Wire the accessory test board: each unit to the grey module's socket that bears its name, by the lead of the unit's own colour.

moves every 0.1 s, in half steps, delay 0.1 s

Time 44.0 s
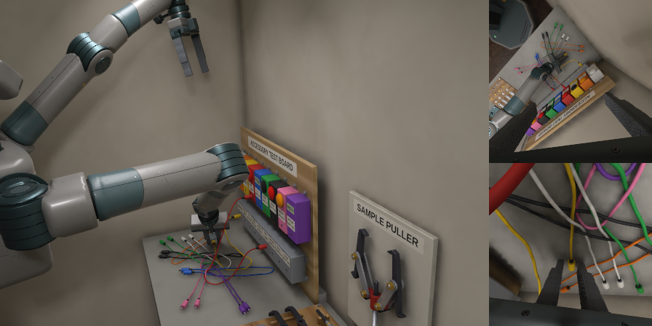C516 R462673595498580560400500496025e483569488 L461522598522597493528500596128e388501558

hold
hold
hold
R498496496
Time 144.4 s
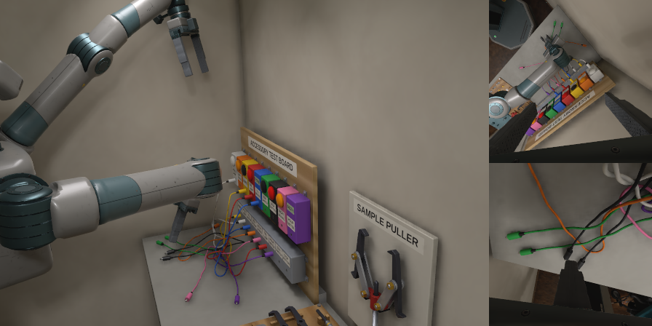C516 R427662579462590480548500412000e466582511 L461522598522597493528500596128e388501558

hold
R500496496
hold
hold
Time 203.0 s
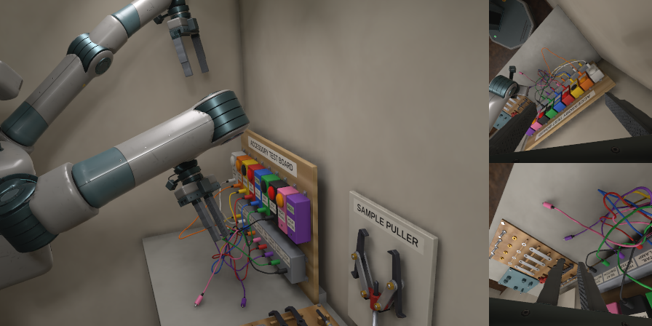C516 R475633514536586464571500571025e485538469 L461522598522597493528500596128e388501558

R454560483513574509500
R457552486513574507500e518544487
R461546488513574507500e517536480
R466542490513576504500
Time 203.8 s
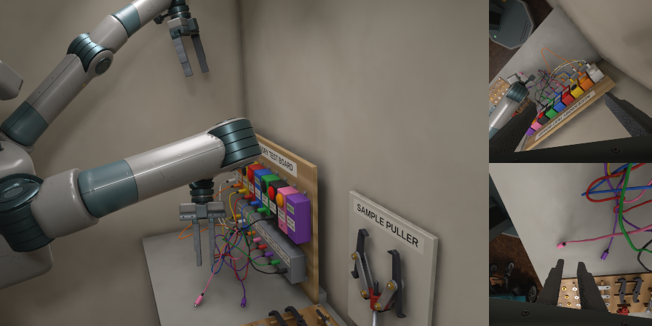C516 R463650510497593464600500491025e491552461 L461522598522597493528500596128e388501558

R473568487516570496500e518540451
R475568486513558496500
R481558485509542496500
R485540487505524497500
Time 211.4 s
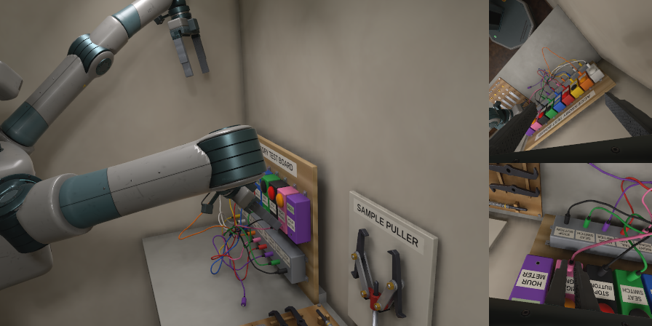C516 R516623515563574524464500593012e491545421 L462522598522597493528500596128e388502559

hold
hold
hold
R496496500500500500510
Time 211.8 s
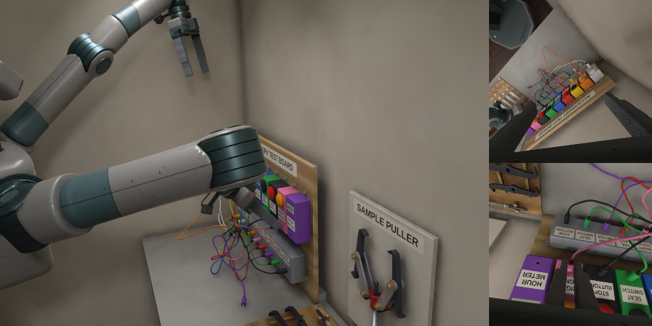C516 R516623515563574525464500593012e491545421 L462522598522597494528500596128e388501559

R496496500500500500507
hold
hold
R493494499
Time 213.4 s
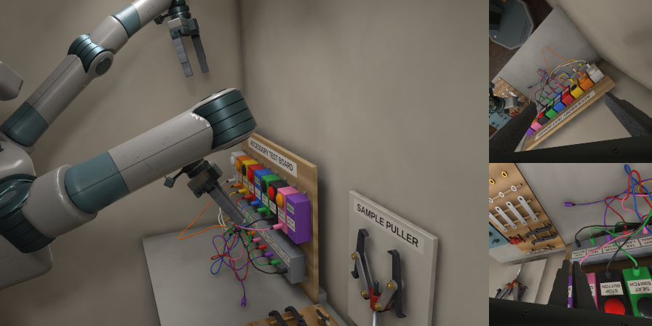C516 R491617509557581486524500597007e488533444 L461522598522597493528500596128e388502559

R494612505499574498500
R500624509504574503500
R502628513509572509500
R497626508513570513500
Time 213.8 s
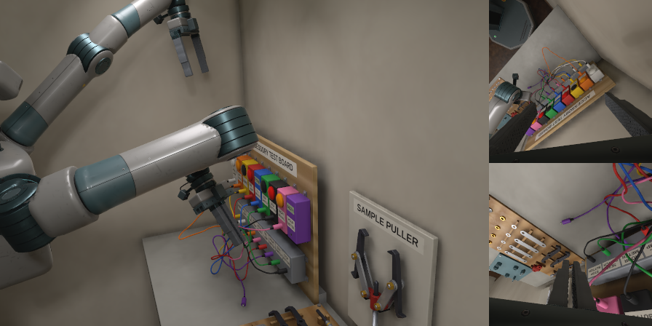C516 R490638510543582462566500575007e490548464 L461522598522597493528500596128e388501558

R493626499518568513500e518594504
R491622487517564512500e517588489
R490614471512556505500
R495594467508544503525
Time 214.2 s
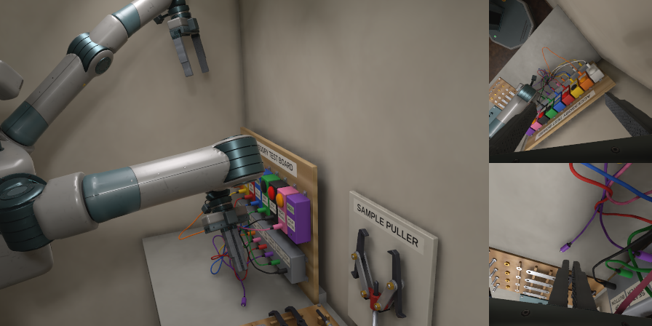C516 R489659509521588457589501545007e492563463 L461522598522597494528500596128e388501558

R497570468503528501500
R500542478502514499500
R498520487
hold
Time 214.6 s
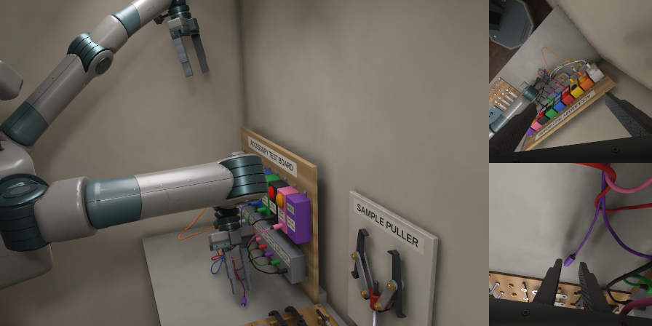C516 R489669504515588455594501533032e494569461 L462522598522597494528500596128e388501558

R497500499
hold
hold
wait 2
R501506497
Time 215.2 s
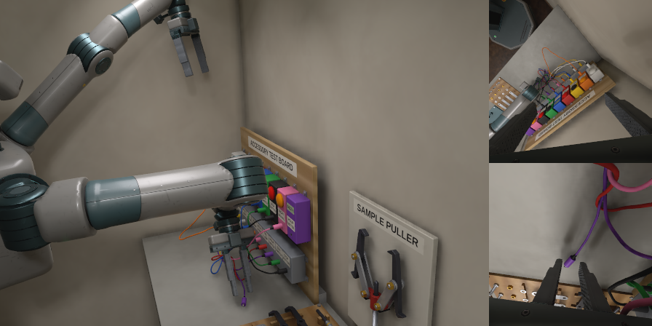C516 R489669504515588455594500533032e494569461 L461522598522597494528500596128e388501558

R505516493500498500500
R505524488
R505524488
R502518490
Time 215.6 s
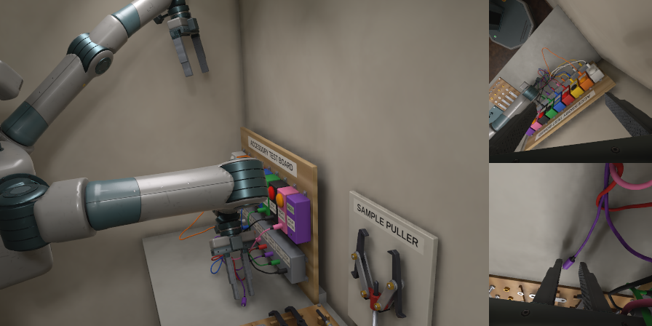C516 R490672503516588456594500534032e494571460 L461522598522597493528500596128e388501558

hold
hold
hold
R497498499500500500468
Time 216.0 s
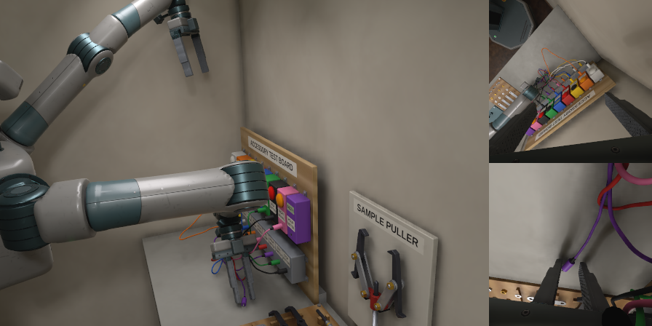C516 R491674502516588456594500534032e494572459 L461522598522597494528500596128e388501558

hold
hold
hold
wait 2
R494488505
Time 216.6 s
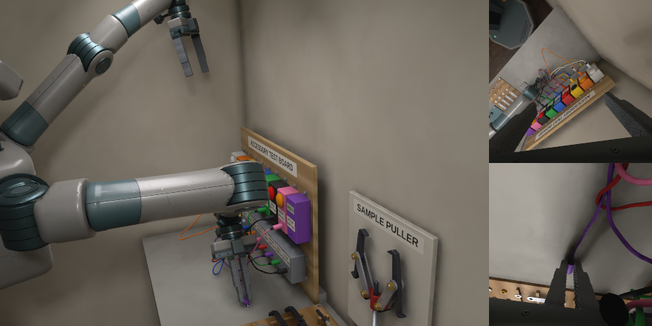C516 R491673502515588456594501534012e494572459 L461522598522597494528500596128e388501558

R492474511499498498500
R492456515499492498500
R496440515498484496500
R504414512496470497500
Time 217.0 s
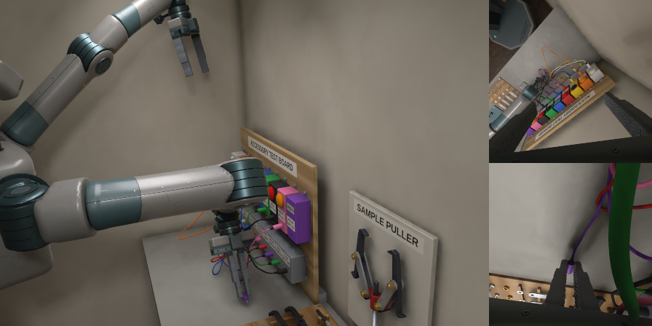C516 R490669504517588456593500536012e494570460 L462522598522597494528500596128e388501558

R513390504496456497500e495424489
R529378490497444499500e497412459
R539378476501436502500e499412422
R544390467502430504500
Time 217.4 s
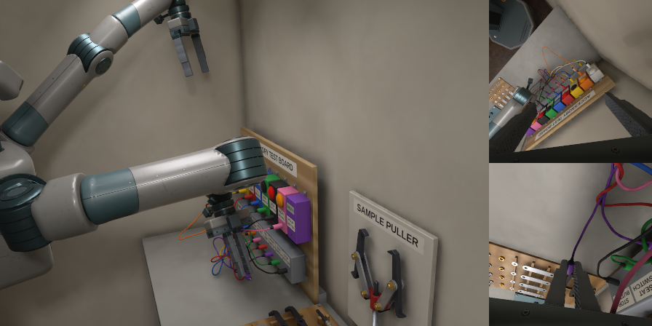C516 R493652504529587461581499559012e493559458 L461522598522597493528500596128e388501558

R546402466501428502500
R542416468498426501500
R538424474498426501500
R536430478499426503500
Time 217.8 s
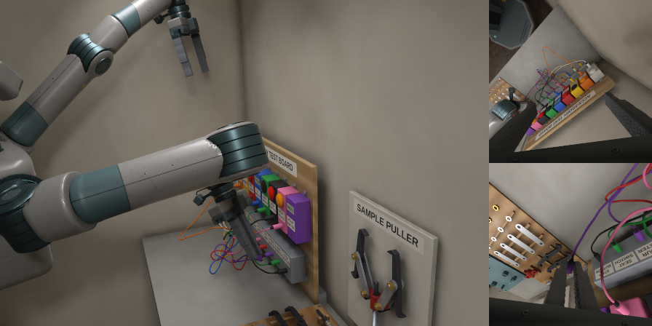C516 R502635498542588479545500589012e493546435 L462522598522597494528500596128e388501559

R534436483500426504500e485482385
R533446490499426503500e483488394
R530458496500430500500
R519474502499450498500
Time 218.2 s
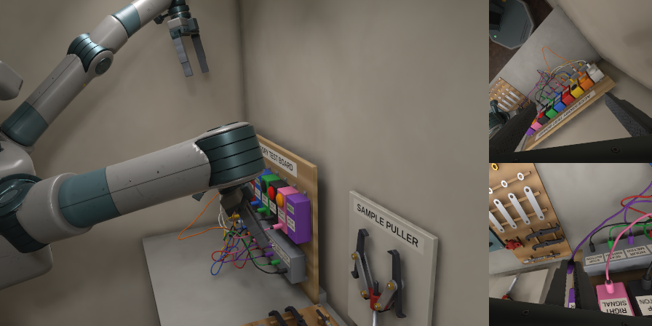C516 R508626496545589498504500600012e490543416 L461522598522597493528500596128e388501559

hold
hold
hold
hold
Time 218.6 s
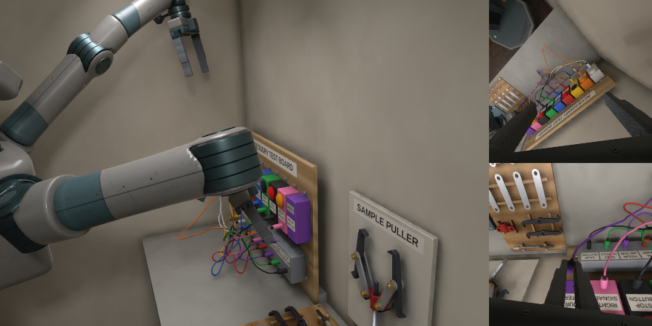C516 R509624496546589503492500600012e489544412 L461522598522597493528500596128e388501559

hold
hold
R497496499
R498496501500498500500
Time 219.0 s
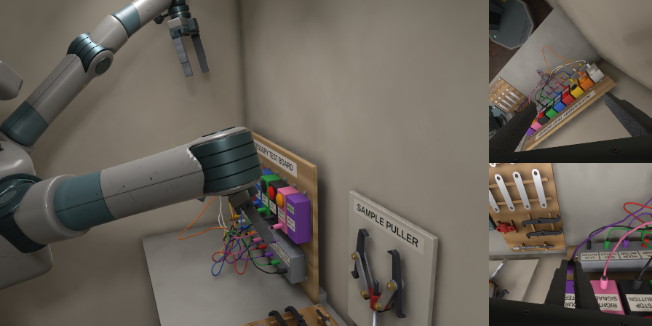C516 R509624496546589503492500600012e489544412 L461522598522597494528500596128e388501559

R504494503502488499500
R514490506501468497500
R525490510502458495500
R530492510502462495500
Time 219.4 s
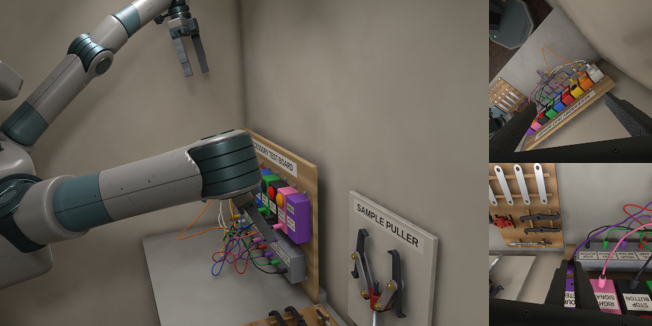C516 R512623497546588510479500598012e489545408 L461522598522597493528500596128e388501559

R525498510501474497500
R514498506
hold
hold
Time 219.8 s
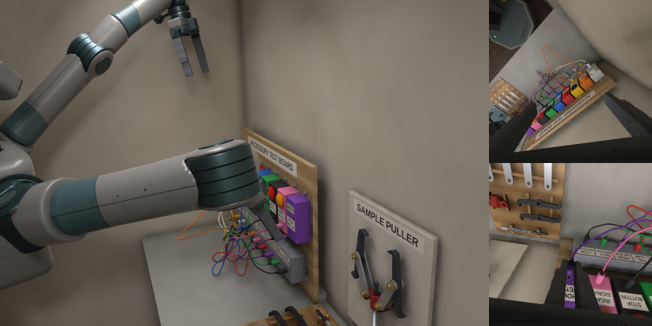C516 R515623498545588516468500595012e488547405 L462522598522597494528500596128e388501559

hold
hold
R498498501500488500500
R502498504500478500500
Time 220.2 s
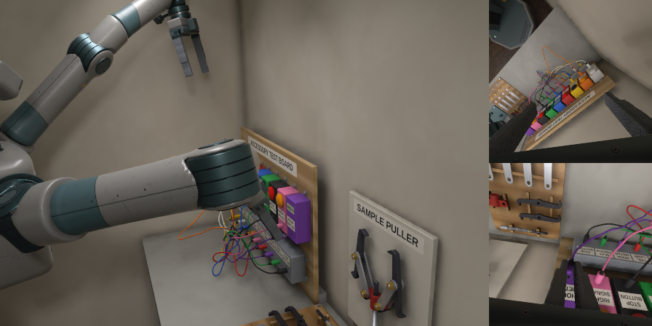C516 R515623498545588516467500594012e488547404 L461522598522597494528500596128e388501559

R504498503500480500500
R504498503
R508496503500496500500
R513496507
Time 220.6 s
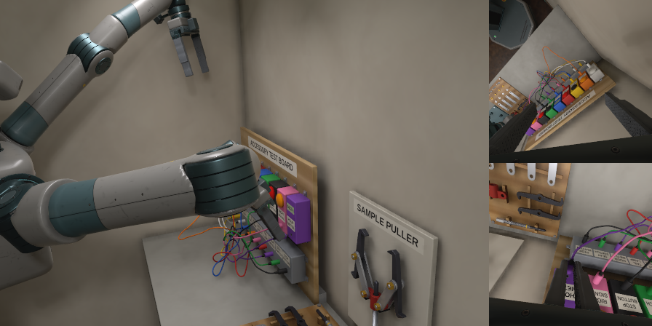C516 R516623499543588520458499591012e487549402 L461522598522597494528500596128e388501559

R517496507e503496510
R520498508e503494510
R519498506
R524496508
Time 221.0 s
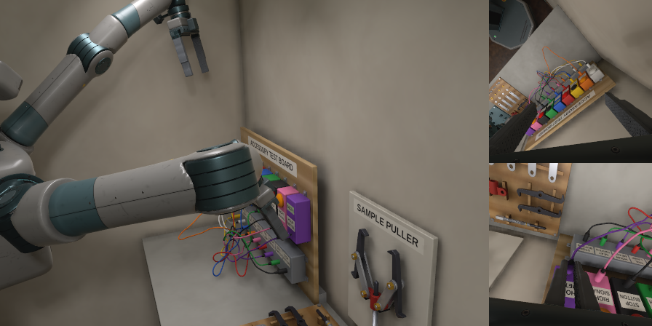C516 R519623500542588520458500591012e488548403 L461522598522597494528500596128e388501559

R521496510
R517496507
R506496504
R496496500
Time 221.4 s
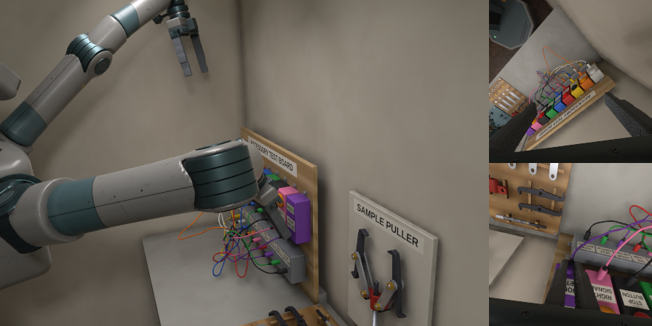C516 R520623500541589519458500591012e488548404 L461522598522597494528500596128e388502559

R494496501
R494496501
hold
hold
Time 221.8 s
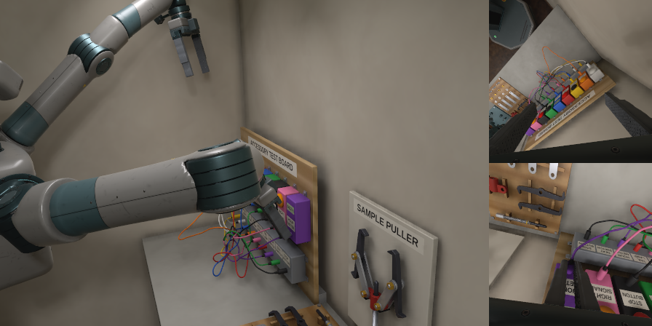C516 R520623500543588520459500591012e488548403 L462522598522597493528500596128e388501559

hold
hold
R494496501500498500510
R494496501500498500507
hold
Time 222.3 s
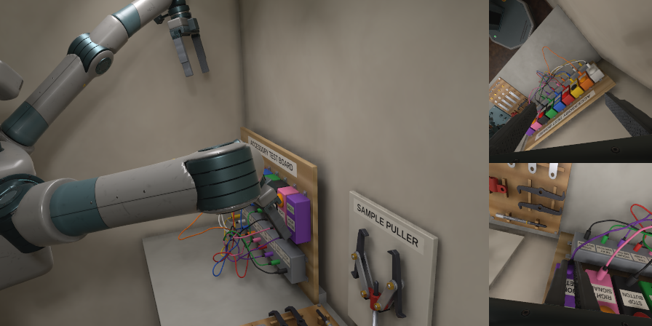C516 R520623500543588520458500591021e488548403 L462522598522597494528500596128e388501559

hold
R494494496500502500504
R486484494
R471472492500502500507
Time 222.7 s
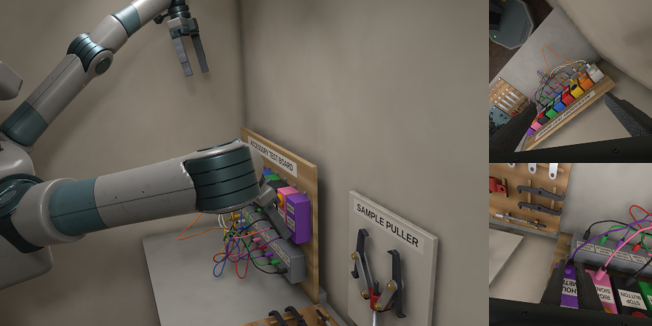C516 R520623500543588520458500591023e488548403 L461522598522597494528500596128e388501559

R458462492
R439460503500502500512
R417464521498504501500e502464539
R394470539497506504514e506452566
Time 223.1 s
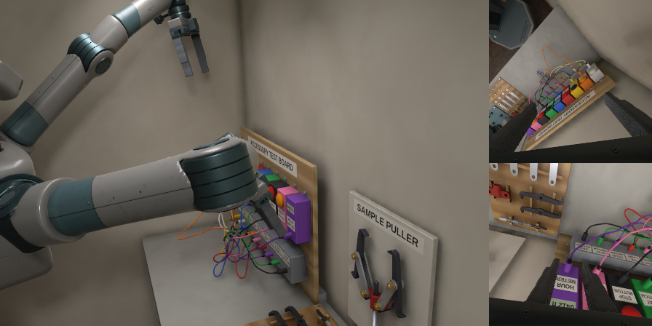C516 R512617499543588520459499591042e487544403 L461522598522597494528500596128e388501559

R379472553497508504500e507444590
R370474558498510505503e505444605
R368476559498510505500e500442616
R369476556498510505500e494442619
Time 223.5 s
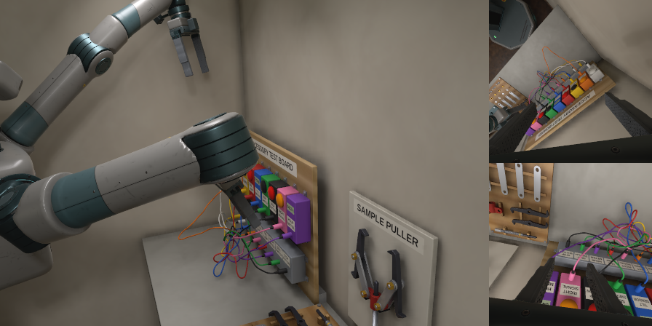C516 R496614506542589517463500593059e487537414 L461522598522597494528500596128e388501559

R373476554498508505500e488444620
R389478546e485454604
R417482535499504503500
R445488520
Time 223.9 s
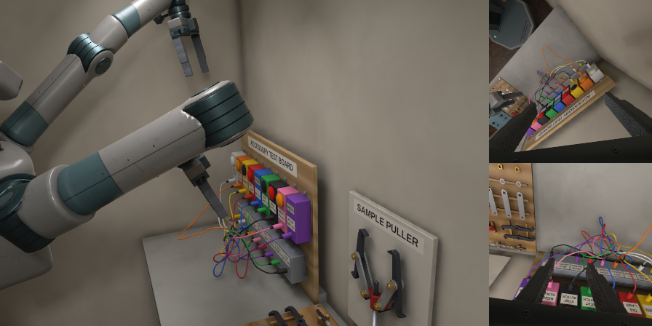C516 R475610515541590514468500595059e486527434 L461522598522597494528500596128e388501559

hold
hold
R496496500
hold
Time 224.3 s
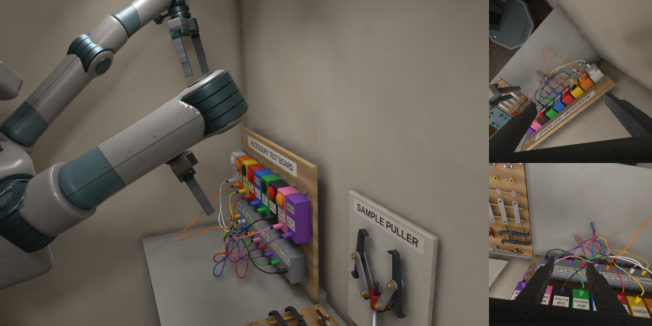C516 R469609518541590513469500595059e484524440 L461522598522597494528500596128e388501559

hold
hold
hold
hold
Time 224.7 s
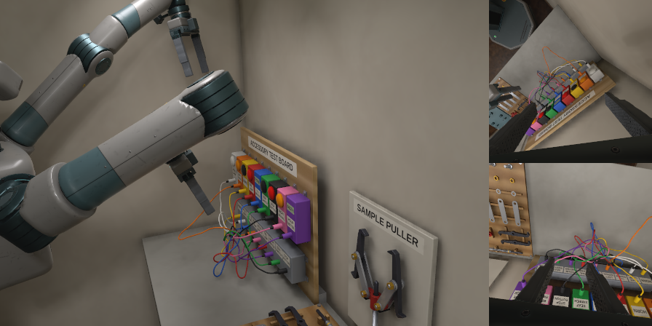C516 R469608518541590513469500595059e484524440 L461522598522597494528500596128e388501559

hold
hold
hold
hold
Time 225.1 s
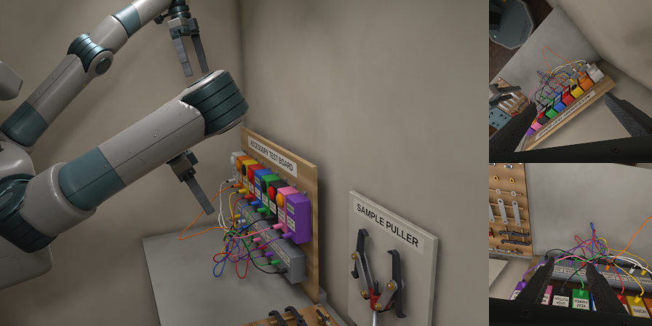C516 R469608518540590513469500595059e484524440 L461522598522597494528500596128e388501559

hold
hold
hold
hold
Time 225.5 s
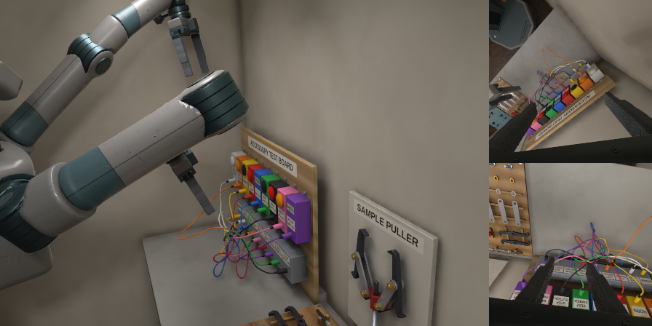C516 R469608518540590513469500595059e484524440 L461522598522597494528500596128e388501559

done
